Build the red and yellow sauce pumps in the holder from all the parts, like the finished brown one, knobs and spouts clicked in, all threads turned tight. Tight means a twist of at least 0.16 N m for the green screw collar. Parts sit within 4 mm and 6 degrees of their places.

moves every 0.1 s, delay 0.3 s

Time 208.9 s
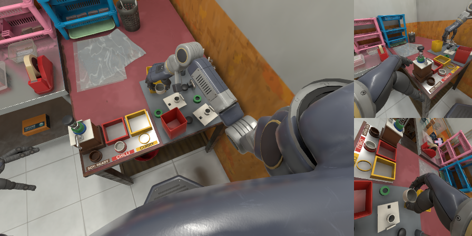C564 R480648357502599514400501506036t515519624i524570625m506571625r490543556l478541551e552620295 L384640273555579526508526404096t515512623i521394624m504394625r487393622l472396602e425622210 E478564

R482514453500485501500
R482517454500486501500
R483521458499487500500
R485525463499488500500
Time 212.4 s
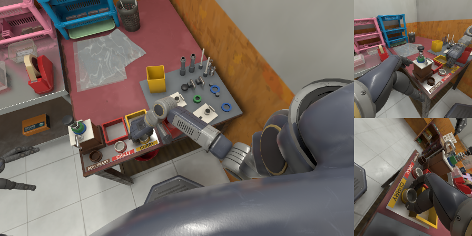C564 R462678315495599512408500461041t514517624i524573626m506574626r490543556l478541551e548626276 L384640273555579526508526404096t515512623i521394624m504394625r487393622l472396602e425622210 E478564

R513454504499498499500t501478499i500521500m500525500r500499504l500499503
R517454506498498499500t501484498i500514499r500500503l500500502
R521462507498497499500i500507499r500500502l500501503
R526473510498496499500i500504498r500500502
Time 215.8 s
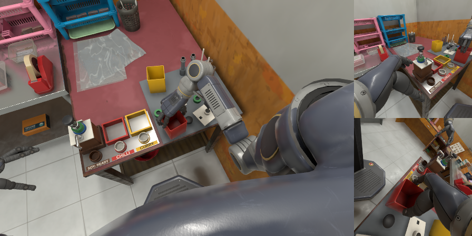C564 R496658328500600500415500447084t515499624i523598627m506599625r490540566l479539559e553624281 L384640273555579526508526404096t515512623i521394624m504394625r487393622l472396602e425622211 E478564

Rt500518501i499496501m500495500r500501498l500501498
Rt501526500i499491503m500491500r500500497
Rt501525499i499491502m500487499l501500497
Rr500500497l501500497
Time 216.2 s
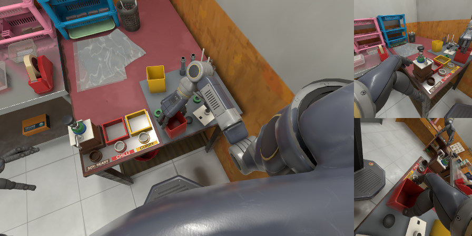C564 R496659328500600500415500447085t515499624i524602625m506595625r490540566l479539559e553624281 L384640273555579526508526404096t515512623i521394624m504394625r487393622l472396602e425622210 E478564

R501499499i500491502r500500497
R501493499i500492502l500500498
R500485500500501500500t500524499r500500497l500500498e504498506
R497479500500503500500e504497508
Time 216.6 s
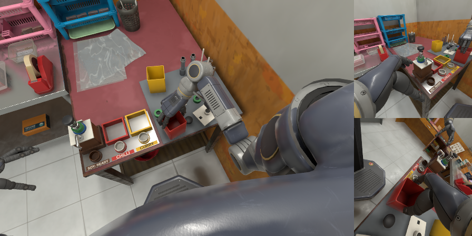C564 R496659328500600500415500447081t515502624i523600626m506595625r491540562l479539556e553624281 L384640273555579526508526404096t515512623i521394624m504394625r487393622l472396602e425622210 E478564

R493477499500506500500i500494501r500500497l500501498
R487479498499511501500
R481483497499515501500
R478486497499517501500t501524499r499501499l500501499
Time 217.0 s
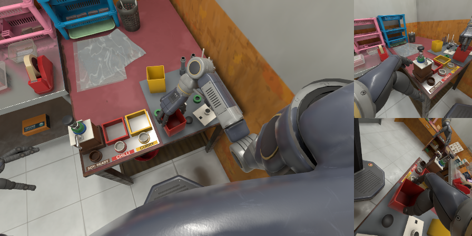C564 R496654328500600500414500449080t515502624i524598627m506596625r491540559l479540554e554624283 L384640273555579526508526404096t515512623i521394624m504394625r487393622l472396602e425622210 E478564

R477487497499518501500
R477489497499518501500
R478491498499518501500i499495501r500501499l500501499
R478494498499519501500
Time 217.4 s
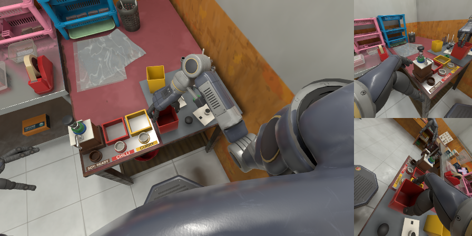C564 R488646327499600498405499468080t515502624i524599626m506595625r491540558l479541552e553624283 L384640273555579526508526404096t515512623i521394624m504394625r487393622l472396602e425622210 E478564

R477497497499519501500
R477498496499518501500t502524499r500502499
R477498497500518501500
R477498497500519501500
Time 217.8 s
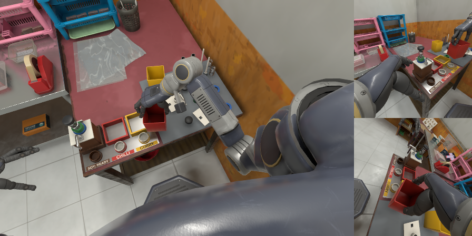C564 R477642326498600497400498496080t515502624i524599626m506595625r490541557l478542551e550625281 L384640273555579526508526404096t515512623i521394624m504394625r487393622l472396602e425622210 E478564

R478498497500519502500
R478498497500519502500
R478498497499518501500
R478499497500518501500
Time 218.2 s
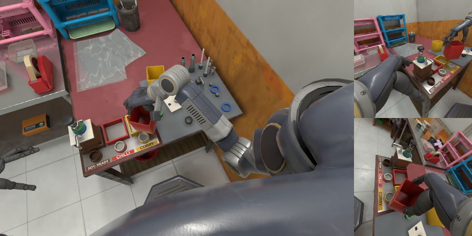C564 R466642325496600497403497525080t516502624i524599626m506595625r490543556l478542551e548625280 L384640273555579526508526404096t515512623i521394624m504394625r487393622l472396602e425622210 E478564

R477499497500519502500
R477498497500519502500
R478499497500519502500
R478499497500519501500
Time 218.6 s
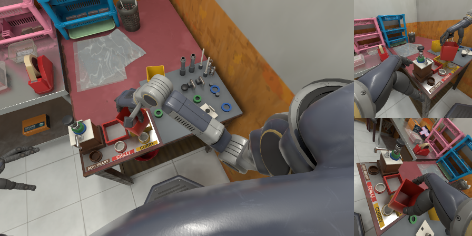C564 R455641324493600498414495551080t516502624i524599626m506595625r490543556l478542551e545625283 L384640273555579526508526404096t515512623i521394624m504394625r487393622l472396602e425622210 E478564

R478499497500518501500
R478499497500518502500
R479499497500518502500
R482501498501516501500
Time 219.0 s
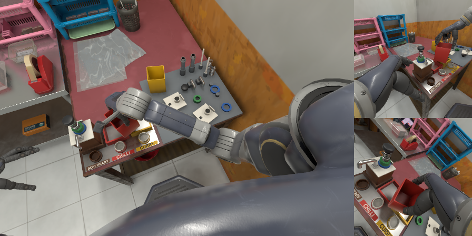C564 R444641323491600500433494574080t516502624i524599626m506595625r490543556l478542551e538623289 L384640273555579526508526404096t515512623i521394624m504394625r487393622l472396602e425622210 E478564

R486505498501512501500
R492511498500508501500
R497515499
R500511499500501500500
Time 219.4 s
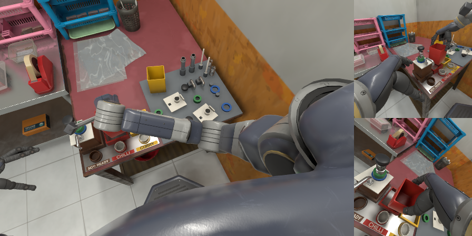C564 R435642322489599503455492589080t516502624i524599626m506595625r490543556l478542551e528619294 L384640273555579526508526404096t515512623i521394624m504394625r487393622l472396602e426622210 E478564

hold
hold
R501499500
hold
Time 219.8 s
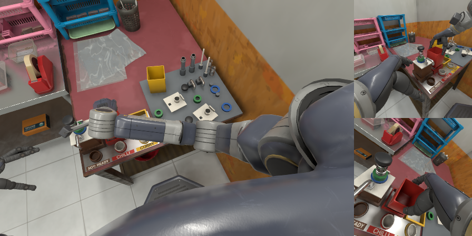C564 R432647322489599504461492592080t516502624i524599626m506595625r490543556l478542551e525618294 L384640273555579526508526404096t515512623i521394624m504394625r487393622l472396602e426622210 E478564

R501499499t500524499
R501499499
hold
R501499500500500501500
R502498499500500504500e506502501
R504496499499500507500
R504495499499499508500
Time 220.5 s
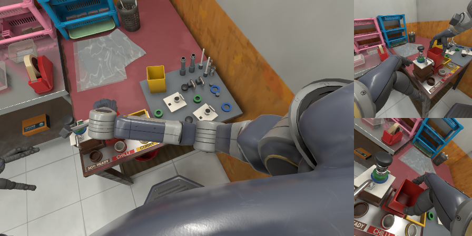C564 R432647322489599504461492592080t515502624i524599626m506595625r490543556l478542551e525618293 L384640273555579526508526404096t515512623i521394624m504394625r487393622l472396602e426622210 E478564

R503496499500499507500
R502497499500499504500
R502498499500500502500
hold
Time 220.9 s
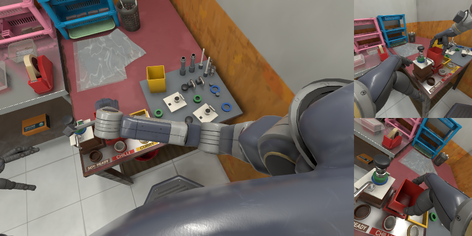C564 R432646322481598503462489592080t515502624i524599626m506595625r490543556l478542551e529620292 L384639273555579526508526404096t515512623i521394624m504394625r487393622l472396602e426622210 E478564

hold
hold
hold
hold
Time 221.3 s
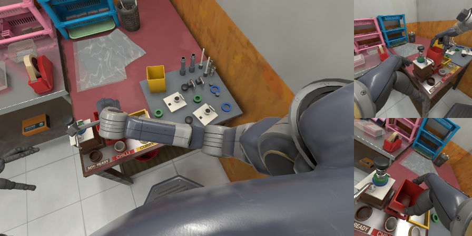C564 R432645322477597503462488592080t515502624i524599626m506595625r490543556l478542551e531621291 L384640273555579526508526404096t515512623i521394624m504394625r487393622l472396602e426622210 E478564

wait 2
R502501499499499501500
R502503499
R502504500499500501500
R502505499
R505504498
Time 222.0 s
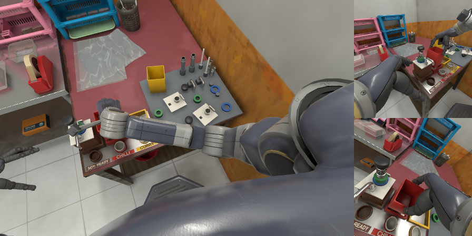C564 R432646321476597502461489591080t515502624i524599626m506595625r490543556l478542551e532621290 L384640273555579526508526404096t515512623i521394624m504394625r487393622l472396602e426622210 E478564

R507502497
R501504499499500496500
R494509501497500492500t502524499
R492512502496500492500
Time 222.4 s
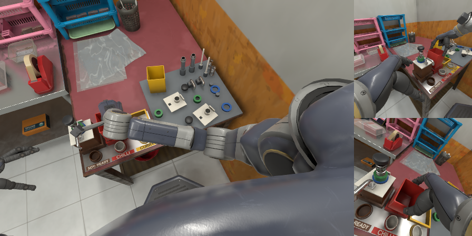C564 R434648321476597501461489592080t515502624i524599626m506595625r490543556l478542551e533622289 L384640273555579526508526404096t515512623i521394624m504394625r487393622l472396602e426622210 E478564

R493513502497500494500
R496512501
R499509500
R501506500
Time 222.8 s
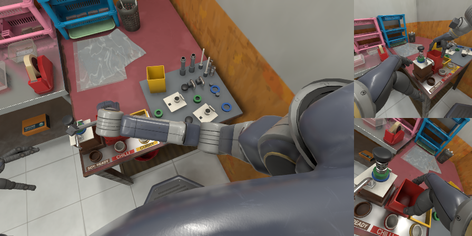C564 R431654322486599498461496592080t515502624i524599626m506596625r490543556l478542551e527619293 L384640273555579526508526404096t515512623i521394624m504394625r487393622l472396602e426622210 E478564

R501504500
R501502500
R501501499
hold
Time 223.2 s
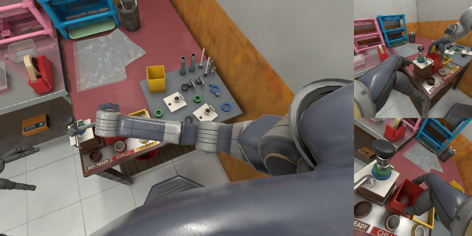C564 R430657322486599497461497592080t515502624i524599626m506596625r490543556l478542551e526619293 L384639273555579526508526404096t515512623i521394624m504394625r487393622l472396602e426622211 E478564

R501499499
hold
hold
Rt501512500i500498500m500493500
R501498500t500501500i500501500m500499500
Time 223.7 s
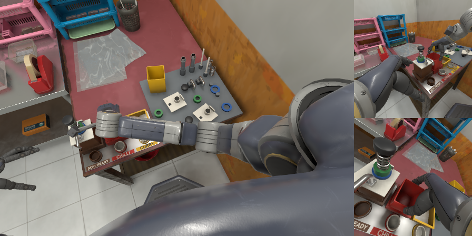C564 R430658322486599497461497592080t515502624i524599626m506596625r490543556l478542551e526619293 L384640273555579526508526404096t515512623i521394624m504394625r487393622l472396602e426622210 E478564

R501497500t500499500i500502500m500502500
R501496499t500498500m500503500
R502489499t500497500m500504500
R503482501t500490499i500503499m500507500r500499502l500499501
R505479505t500488499i500505499m500508500r500497503l501498505
R508479510500501499500i500506498r500499505l500499503
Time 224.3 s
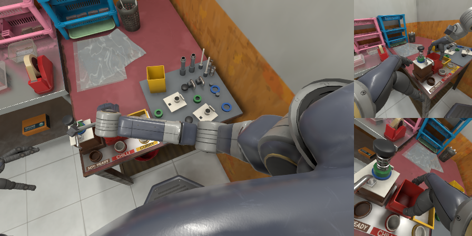C564 R430657322486599497461497592083t515500624i524599626m506598625r490543556l478542551e526619293 L384640273555579526508526404096t515512623i521394624m504394625r487393622l472396602e426622210 E478564

R514484519500503498500r500499503l501498506
R520492528500504498500i500503499r500501505
R524497535500504498500r500499505e511499507
R527499538500504498500t500501500r500499505l500500502e512499507
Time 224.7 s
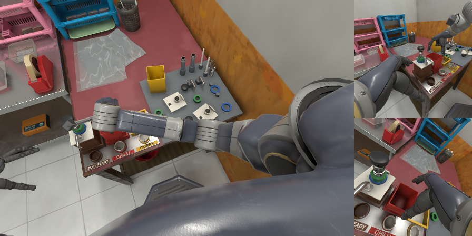C564 R432648325487599498461497592096t515488623i524603625m506606625r490541559l479540554e526618295 L384640273555579526508526404096t515512623i521394624m504394625r487393622l472396602e426622211 E478564

R528499540501505498500e511499506
R529500540501505498500l500500501e509498507
R529500540500505498500
R528499540500506498500
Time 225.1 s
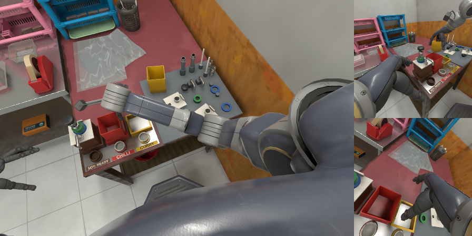C564 R442647340490599498467498594096t515487623i524606624m506606625r490540565l479539558e530618297 L384640273555579526508526404096t515512623i521394624m504394625r487393622l472396602e426622210 E478564

R528499540501506497500
R529500540501505497500
R528499540500505498500
R528499539500505498500
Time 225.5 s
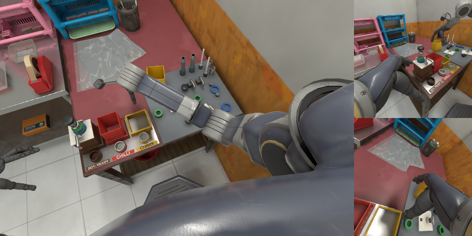C564 R455647360494600499476499597096t515488623i524606624m506606625r490540566l479539559e534616302 L384640273555579526508526404096t515512623i521394624m504394625r487393622l472396602e425622210 E478564

R526501537501505498500
R524503533501505498500
R518507524500503499500
R511510515500502500500
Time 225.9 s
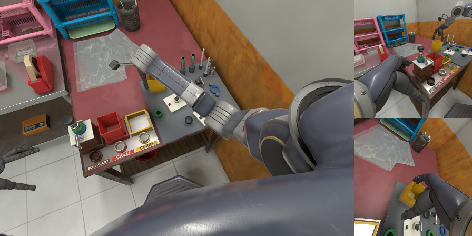C564 R468647378498600500484500599096t515488623i524606624m506606625r490540566l479539559e536613307 L384640273555579526508526404096t515512623i521394624m504394625r487393622l472396602e425622210 E478564

R506507507
R503502502
hold
hold
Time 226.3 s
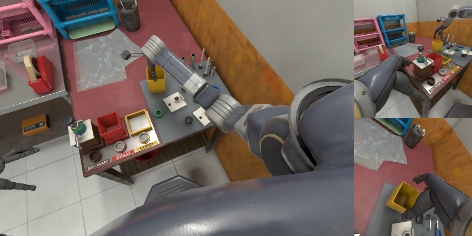C564 R474651388499600499488500599096t515488623i524606624m506606625r490540566l479539559e536612309 L384640273555579526508526404096t515512623i521394624m504394625r487393622l472396602e425622210 E478564

hold
hold
hold
hold
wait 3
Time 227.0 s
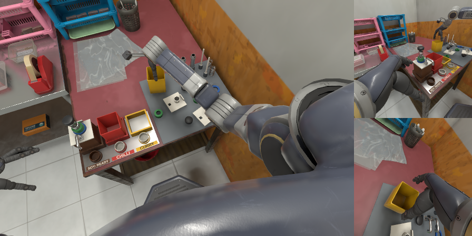C564 R474651388499600500488500599096t515488623i524606624m506606625r490540566l479539559e536612309 L384640273555579526508526404096t515512623i521394624m504394625r487393622l472396602e425622210 E478564

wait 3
R501507499500500499500t500504501i500496501m500498500
R501515498500501498500t500511502i500493501m500495500
R501517498i500493501
R501514499501500500500t500508501i500495500m500495500e502500500
R501509500t500505500i500495500m500495500
R502504500t500499500i500496500m500495500
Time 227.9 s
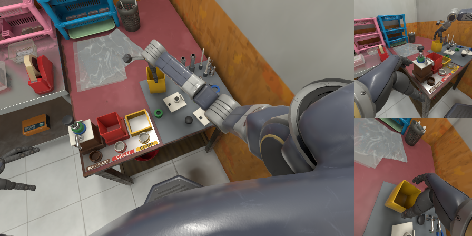C564 R474655388501600500489500599092t515494624i523600625m506603625r490540566l479539559e536612309 L384640273555579526508526404096t515512623i521394624m504394625r487393622l472396602e425622210 E478564

Ri501500500m500495500
R501501499i500501500m500495500
Rm500495500
Ri500499500m500499500
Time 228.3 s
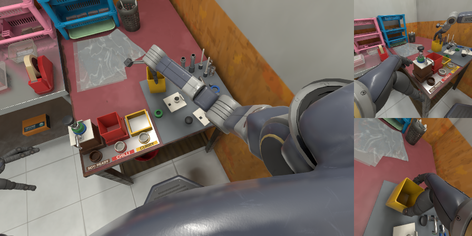C564 R474659388501600501489499599083t515498624i524596625m506597625r490540566l479539559e536612309 L384640273555579526508526404096t515512623i521394624m504394625r487393622l472396602e425622210 E478564

Rt500509501i500495501m500497500r500500499l500500499
Rt500518501i500491501m500493500r500500497l501500497
Rt501524501i499489501m500489500
R501498500t501522501r500500497
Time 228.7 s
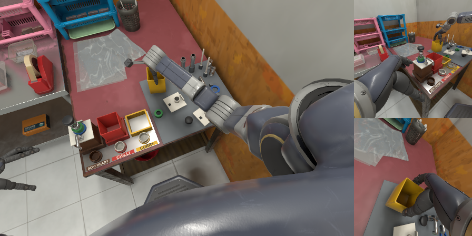C564 R474659388501600501489499599082t515497625i524595626m506595625r490540566l479539559e536612308 L384640273555579526508526404096t515512623i521394624m504394625r487393622l472396602e426622210 E478564

R501492499t501522500i499489500m500488499r500500497l501500497
R501484497
R499478491500499501500r500500497
R496476483500497501500i499489501r500500497l500500498
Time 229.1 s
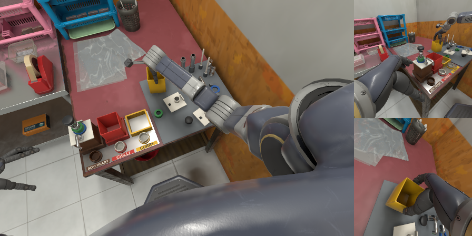C564 R474658388501600500489500599078t515500625i524594626m506594625r490540562l479539556e536612308 L384640273555579526508526404096t515512623i521394624m504394625r487393622l472396602e426622210 E478564

R492478471501496501500
R489482459501494502500
R487485453501493502500r499501498l500501499
R486486451502493502500
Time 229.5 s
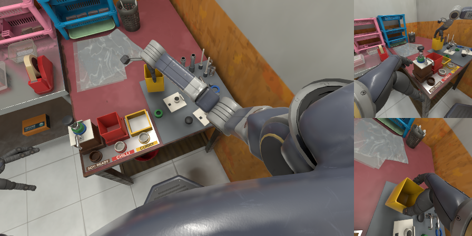C564 R473649383499600501486499599078t515500625i524594625m506594625r491540559l479539553e537613307 L384640273555579526508526404096t515512623i521394624m504394625r487393622l472396602e425622210 E478564

R485489450501493503500
R485492450501492503500r500501499l500501499
R486494450501492503500
R486497451501493503500e504507483
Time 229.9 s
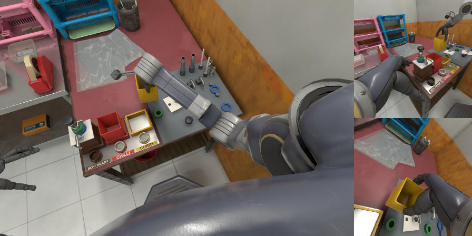C564 R466643362496600504476495597078t515500625i523594625m506594625r490540557l479540552e539619298 L384640273555579526508526404096t515512623i521394624m504394625r487393622l472396602e425622210 E478564

R489501459500494502500i500489501r500501499l500501499
R492505469500496501500
R495511480500497501500
R498516489t500522500r499502499
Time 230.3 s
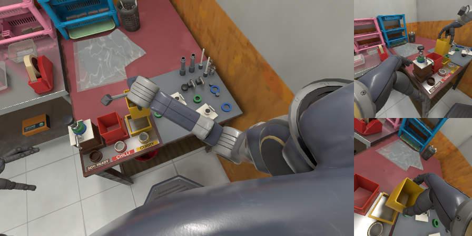C564 R459641341491599505466492594078t515500625i524594625m506594625r490541557l478541551e541623288 L384640273555579526508526404096t515512623i521394624m504394625r487393622l472396602e425622210 E478564

R500511495
R501504498
hold
hold
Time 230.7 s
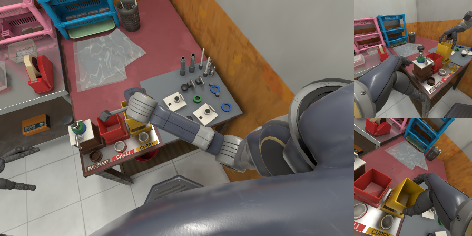C564 R457647333490599504462492592078t515500625i524594626m506594625r490543556l478542551e543625282 L384640273555579526508526404096t515512623i521394624m504394625r487393622l472396602e425622210 E478564

hold
R501501499500500501500
R502503499501500502500
R502505499
R502505499
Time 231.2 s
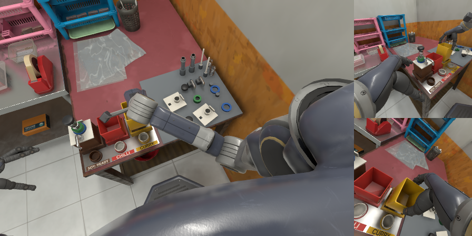C564 R457647333490599504462492592078t515500625i524593626m506594625r489543556l478542551e543625282 L384640273555579526508526404096t515512623i521394624m504394625r487393622l472396602e425622210 E478564

R505503498
R507502497499500499500
R502505499498500496500
R495509502497500493500
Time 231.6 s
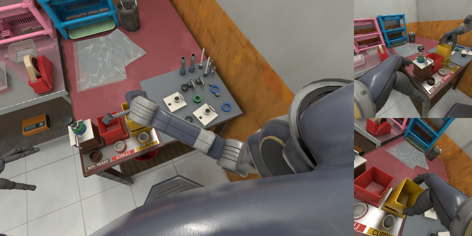C564 R457649333488599505463491592078t515500625i524593626m507594625r489543556l478542550e544625279 L384640273555579526508526404096t515512623i521394624m504394625r487393622l472396602e425622210 E478564

R492513503497500493500
R493513502497500494500t502521501i499489501
R496511501
R498509501
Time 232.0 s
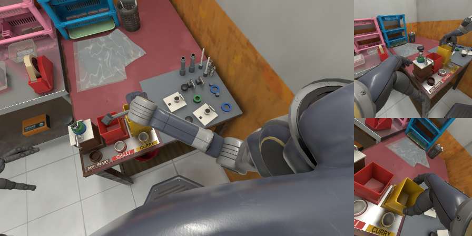C564 R457652333494600502462495593078t515500625i524594626m506594625r489543556l478542550e542625282 L384640273555579526508526404096t515512623i521394624m504394625r487393622l472396602e425622211 E478564

R500507500
R501504500
hold
hold
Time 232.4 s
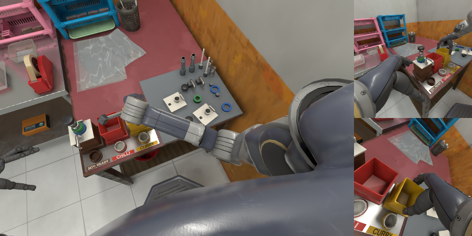C564 R455658334500600500462500593078t516500625i524594626m506594625r489543556l478542550e540623287 L384640273555579526508526404096t515512623i521394624m504394625r487393622l472396602e426622210 E478564

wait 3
Rt500511501i500495501m500494500
Rt499500500i500499500m500499500
Rt500499500i500501500m500502500
R501497499t500498500i500503500m500503500
R502489499t500497500i500504500m500504500
R502482500
R501487500i500502500m500504500r500499502l500499501
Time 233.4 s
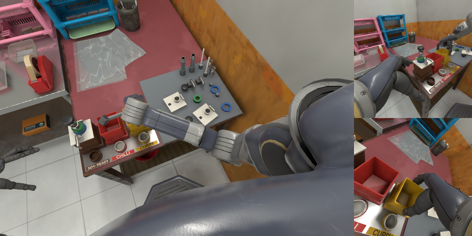C564 R455659334499600500462500593082t515497625i524594626m507594625r489543556l478542550e540623286 L384640273555579526508526404096t515512623i521394624m504394625r487393622l472396602e425622210 E478564

R501496499t500499500i500502500r501496504l501498505
Rt500499500r500499505l500499504
Rr500499503l501498504
R501498500t500503500i500497500m500495500r500500507l501499506
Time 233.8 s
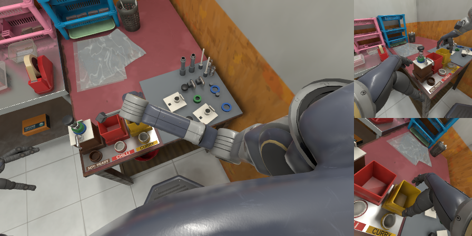C564 R455654334499600500462500593089t515494625i524598626m507599625r489543556l478542551e539623288 L384640273555579526508526404096t515512623i521394624m504394625r487393622l472396602e425622210 E478564

R503490501t500511500i500489500m500487500l501499505
R506482502500501500500
R514483508500503500500t500509499i500490499m500488500
R523489514500505500500t500510499i500490499m500495500
